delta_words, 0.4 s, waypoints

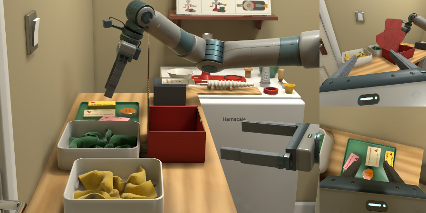R -154 455 1623, -38 93 -4, -8 0 100, 83. L 171 404 1063, -89 7 45, 44 -11 89, 128. Base. Camera 544, 0 30 95, 100 -1 0

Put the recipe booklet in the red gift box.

R left 29 down 68 near 2 tipaway 0 L right 0
